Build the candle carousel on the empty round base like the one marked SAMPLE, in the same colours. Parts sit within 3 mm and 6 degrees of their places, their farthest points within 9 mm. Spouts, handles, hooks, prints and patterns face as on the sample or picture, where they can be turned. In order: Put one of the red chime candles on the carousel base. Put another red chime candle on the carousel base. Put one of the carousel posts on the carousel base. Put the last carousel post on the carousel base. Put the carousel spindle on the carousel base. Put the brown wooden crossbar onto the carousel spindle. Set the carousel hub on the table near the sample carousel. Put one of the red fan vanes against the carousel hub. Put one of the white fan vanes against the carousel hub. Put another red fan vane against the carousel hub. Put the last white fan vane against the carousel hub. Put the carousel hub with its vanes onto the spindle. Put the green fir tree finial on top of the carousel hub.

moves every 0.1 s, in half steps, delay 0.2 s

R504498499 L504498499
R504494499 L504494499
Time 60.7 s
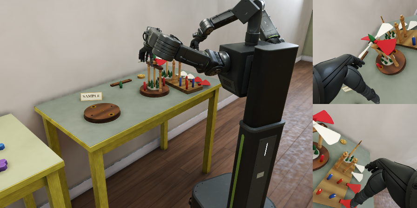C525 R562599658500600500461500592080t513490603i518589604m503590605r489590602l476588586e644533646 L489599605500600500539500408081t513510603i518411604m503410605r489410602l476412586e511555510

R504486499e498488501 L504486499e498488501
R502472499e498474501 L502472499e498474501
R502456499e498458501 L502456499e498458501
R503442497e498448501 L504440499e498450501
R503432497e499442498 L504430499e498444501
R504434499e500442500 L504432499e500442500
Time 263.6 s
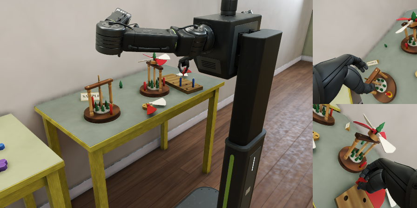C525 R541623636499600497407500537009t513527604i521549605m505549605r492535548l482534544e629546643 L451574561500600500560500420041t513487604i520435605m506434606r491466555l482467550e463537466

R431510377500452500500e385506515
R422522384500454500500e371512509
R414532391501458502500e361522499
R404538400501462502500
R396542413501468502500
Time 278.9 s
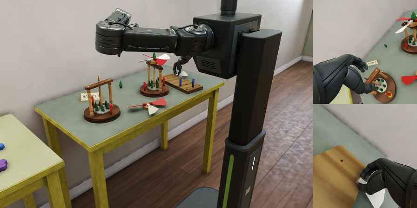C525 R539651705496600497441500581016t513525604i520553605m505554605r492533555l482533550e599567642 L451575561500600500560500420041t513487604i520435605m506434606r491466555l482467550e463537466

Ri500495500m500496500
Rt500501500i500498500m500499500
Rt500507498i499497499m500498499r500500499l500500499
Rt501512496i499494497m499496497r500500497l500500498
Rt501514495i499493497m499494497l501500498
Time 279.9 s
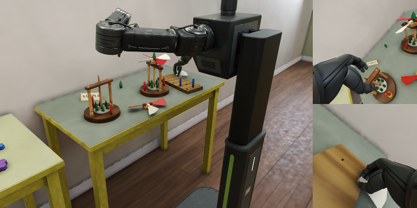C525 R539652705496600497441500581009t512527604i520549606m505550605r492534552l483533547e598567642 L451574561500600500560500420041t513487604i520435605m506434606r491466555l482467550e463537466

Rt502513496r500500498l500500498
hold
hold
Rr500501498l500501499
hold
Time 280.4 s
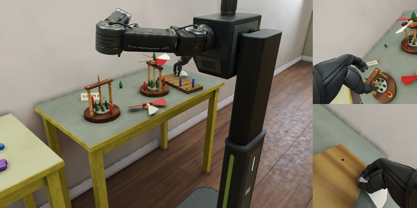C525 R539652705496600497441500581009t512527604i519549606m505550605r492533549l482533544e598567642 L451574561500600500560500420041t513487604i520435605m506434606r491466555l482467550e463537466

hold
R503490495
R503476495
R503462495
R501448491500498500500i499492497r500501499l500501499e517458514
R500436479500494500500e529446514
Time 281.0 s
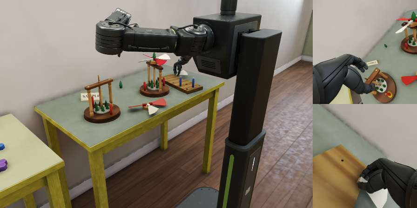C525 R539649705496600497441500581009t512527604i519549606m505550605r492534548l482534543e600565643 L451575561500600500560500420041t513487604i520435605m506434606r491466555l482467550e463537466

R497424457500484500500e545436516
R497414430500474500500e566426511
R496408405499466498500
R495406389499460498500
R493404381499456498500
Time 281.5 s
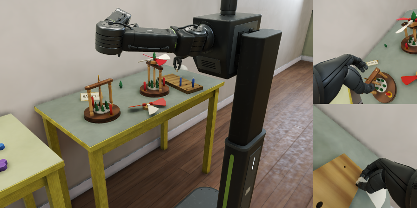C525 R538634696497600498432500574009t513527604i520549605m505550605r492535547l482535542e610552645 L451575561500600500560500420041t513487604i520435605m506434606r491466555l482467550e463537466

R492404379500452500500
R490404380500450500500
R488404380500450500500
R484406381499450498500
R479408379499450498500e523466493
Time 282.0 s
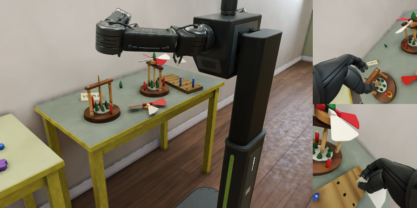C525 R536616673498600498413499549009t513527604i520549605m505550605r492535547l482535542e624542644 L451574561500600500560500420041t513487604i520435605m506434606r491466555l482467550e463537466

R473412379499452498500e507466496
R464418375500452500500e489464499
R455428374500454500500
R445436375500456500500
R436448373500460500500
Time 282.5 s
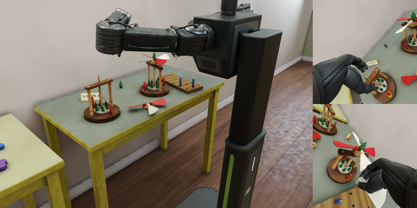C525 R530599649499600499402500518009t513527604i520549605m505550605r492535547l482535542e626536643 L452575561500600500560500420041t513487604i520435605m506434606r491466555l482467550e463536466

R428458374500464500500e416466507
R422468376500466500500e401466503
R418480377500468500500e389470499
R414494378500470500500e379480493
R413510382500474500500e375488488
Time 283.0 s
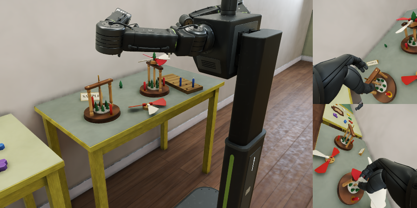C525 R516590625500600499400500493009t513527604i520549605m505550605r492535547l482535542e610529644 L451575561500600500560500420041t513487604i520435605m506434606r491466555l482467550e463537466

R413528387501476502500
R416546392501478502500
R421568401501480502500
R429588411501482502500
R439608425501484502500e398566467
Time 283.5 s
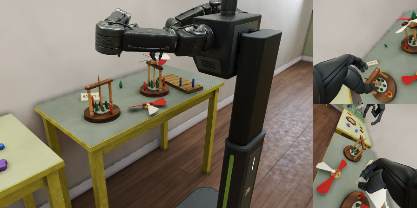C525 R498597602501600500403501476009t513527604i520549605m505550605r492535547l482535542e584530640 L451575561500600500560500420041t513487604i520435605m506434606r491466555l482467550e463537466

R450622438499488503500e415578468
R462632451499492503500e427586468
R472638465499494503500
R482642474501496502500t503514495r499501500
R489636485
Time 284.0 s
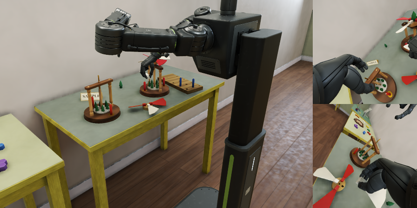C525 R487620590501600500405501468009t513527604i520549605m505550605r492535547l482535542e567545634 L451575561500600500560500420041t513487604i520435605m506434606r491466555l482467550e463537466

R495620491
R499598496
R504574499501500502500
R504548501
hold
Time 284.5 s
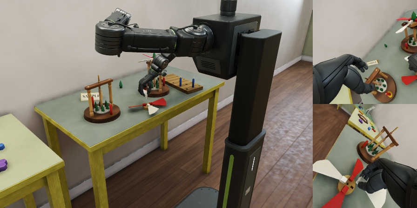C525 R485643587501600500406501467009t514527604i520549606m505550605r491536547l482535542e562562629 L451575561500600500560500420041t513487604i520435605m506434606r491466555l482467550e463537466

hold
hold
hold
Rt501514496
hold
R504500501
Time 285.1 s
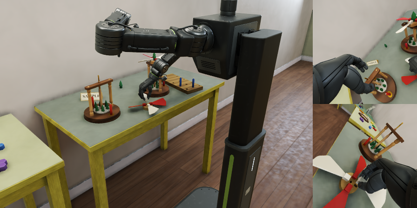C525 R485646587500600500406500467009t513527604i520549606m505550605r491536547l482535542e563564628 L451575561500600500560500420041t513487604i520435605m506434606r491466555l482467550e463537466

R505500503
hold
hold
hold
R503502503501498502500
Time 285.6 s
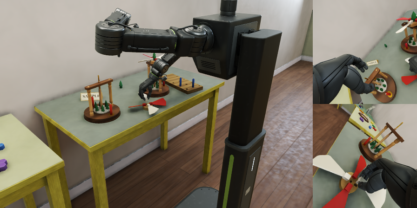C525 R485647588500600500406500467009t513527605i520549605m505550605r491536547l482535542e563564628 L451575561500600500560500420041t513487604i520435605m506434606r491466555l482467550e463537466

R504504505t502520492i498489496m499491496
R506506505499496503500t502521492
R506506505t502522492i498488496m499490496
R505508503e494498495
R503510503t502521491
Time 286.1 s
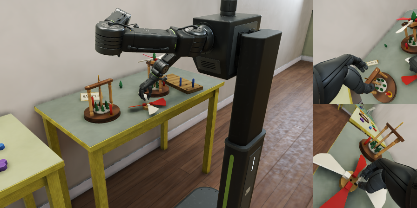C525 R486648589499600500406499465009t513528604i520549606m505549605r491536547l482535542e563565628 L451575561500600500560500420041t513487604i520435605m506434606r491466555l482467550e463537466

R503512501
R504514499
R504514499
R504516499e503520495
R504518499e505526494
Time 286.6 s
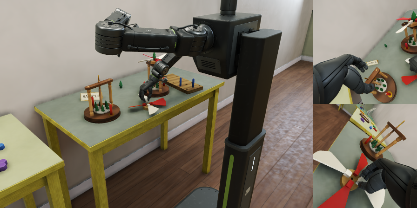C525 R485650589499600499406499465008t513528604i520549606m504549605r491536547l482535542e563565628 L451575561500600500560500420041t513487604i520435605m506434606r491466555l482467550e463537466

R504520501e506528494
R504524501
R503524501
hold
hold
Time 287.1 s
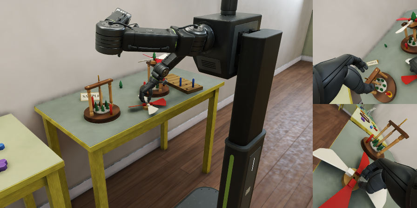C525 R486653589499600499406499465008t513528604i520549606m504549605r491536547l482535542e564569627 L451574561500600500560500420041t513487604i520435605m506434606r491466555l482467550e463536466

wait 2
R504504501
R504498501t501516495i498490497m500493497
R504496499t500505499i500497499m500497499
R502496499t500499500i500501500m500501500
Rt500499500
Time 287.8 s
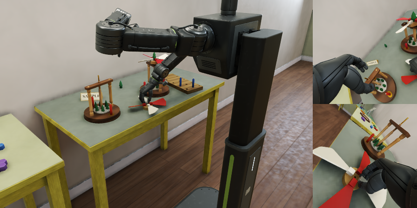C525 R486654589499600499406499465009t513528604i520549606m504549605r491536547l482535542e564570627 L451575561500600500560500420041t513487604i520435605m506434606r491466555l482467550e463537466

Rt500499500i500502500m500502500
R504496499t500498500i500502500m500502500
Rt500495499i500507499m500506499r500499501l500500501
Rt500494500i500508499m500507499
Rt500496501r500499505l500499503
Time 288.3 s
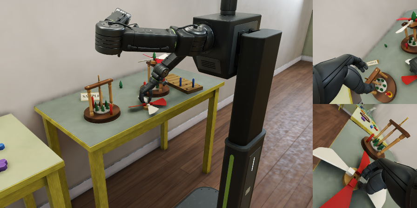C525 R485653589499600499406499465017t513524604i520553606m504553605r491536547l481535543e564570627 L451575561500600500560500420041t513487604i520435605m506434606r491466555l482467550e463536466

Ri500503500m501503500r500499504l501498505
hold
Rr500499503l500500501
Rl500500501
R504492499t500501499r500499502l500500501
R504478499r500500502
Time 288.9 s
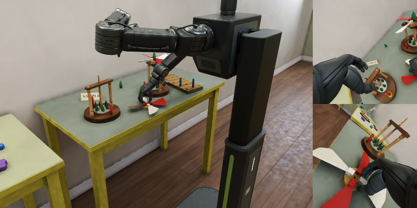C525 R485653589499600499406499465027t512519605i520559605m505559605r491533553l482533547e564570627 L451575561500600500560500420041t513487604i520435605m506434606r491466555l482467550e463536466

R507458502500502500500l500500501
R511436503500506500500i500499500
R523414507500514500500l501500501
R542394514500526500500
R557382522500538500500e566454551 L508502506500502500500t500505500i499494500m500495500
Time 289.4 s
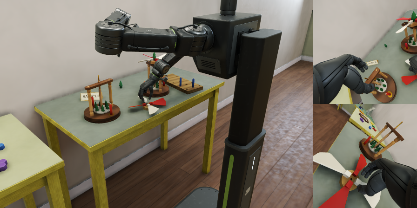C525 R487644589499600500405499468025t513520604i520558605m505559605r491533555l482533549e567566630 L451575561500600500560500420041t513487604i520435605m506434606r491466555l482467550e463536466

R567376527500544500500 L514506519500508500500t500511500i499489500m500489500
R569374533500544500500 L523518539500518500500t500516500i500484500m500485500
R570374537500538500500 L532534561500530500500
R567376542499530498500 L543552577500538500500
R567376546499522498500e576426529 L551566583501544502500
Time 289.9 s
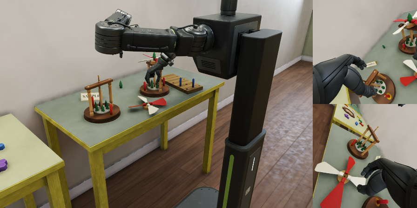C525 R499620595498600500400499494025t513520604i520558605m505559605r491533555l482533549e581556640 L454577566501600500553500415070t513502605i520419605m506420606r491466555l482467550e461537470

R565376549499514498500 L554578580501548502500
R565376549499508498500 L555590571503550501500m500499500
R565376549 L556602558502550499500
R563378548e589428504 L555614544502550499500e492542555
R558386545e584440499 L555622529502550499500e496546547
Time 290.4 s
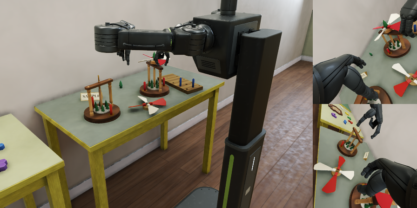C525 R511595605499600500400499505025t513520604i520558605m505559605r491533555l482533549e598542645 L463593581500600500523500403074t513504604i520417605m506417606r491466555l482467550e458542484

R550400541 L556628518502552499500e498550542
R539422532499498498500 L559630507502550499500e501554537
R528444523 L563632499502550499500
R519464515 L565626494503550501500
L569618491501548502500
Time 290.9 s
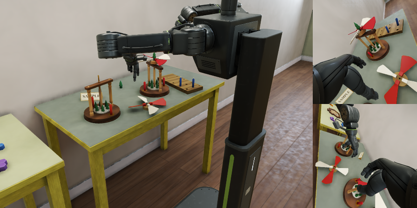C525 R521577613499600500400499505025t513520604i520558605m505559605r491533555l482533549e612533645 L475619586500600500488500401074t513504604i520417605m506417606r491466555l482467550e457552493

L566606490501544502500
L557592489500536500500
L541574491500524500500
L525556494e507526523
L513536496
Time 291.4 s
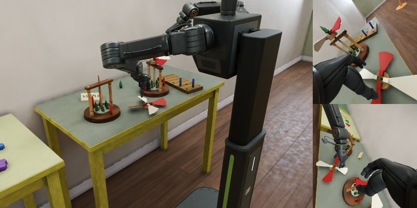C525 R522575614500600500400500505025t513520604i520558605m505559605r491533555l482533549e614532644 L486640584500600500460500408074t513504604i520417605m506417606r491466555l482467550e459562500

hold
R501498497 L501506497
hold
L501500497
hold
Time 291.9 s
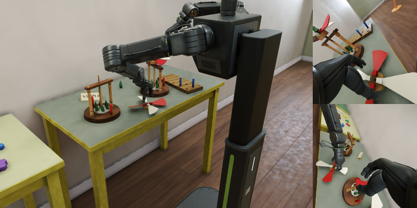C525 R522574614500600500400500505025t513520604i520558605m505559605r491533555l482533549e614532644 L488645584500600500458500409074t513504604i520417605m506417606r491466555l482467550e460564501

hold
hold
R501500497 L502498499
hold
R499500496 L504498501
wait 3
L501512497
L501526497502500499500
L501542497
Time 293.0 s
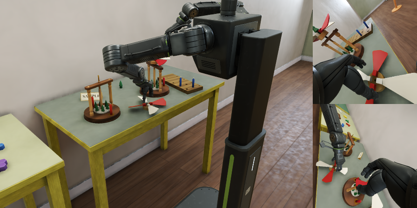C525 R521575614500600500400500505025t513520604i520558605m505559605r491533555l482533549e614532644 L488645584500600500458500409074t513504604i520417605m506417606r491466555l482467550e460564502

L501548497t500497500i500503500m500502500
L501548497t500495501
L501544497t500483501i499508501m500508500r500500499l501500498
L501532497t500496500i500504500m500504500r500501501l501500500
L502522499t500499499i500504500m500504500
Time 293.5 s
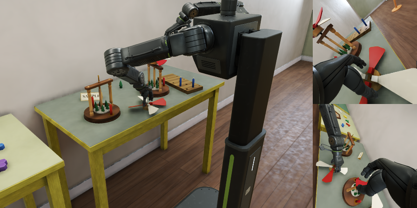C525 R521575614500600500400500505025t513520604i520558605m505559605r491533555l482533549e614532644 L488653584500600500458501409068t513500605i520420605m506419606r491466555l482467550e462569503

L502512499t500507499i500502499m500505499r500500501l500500501
Li500504500m500505500
Lt500503500i500505500m500505500
Li500505500m500505500
Li500505500m500505500
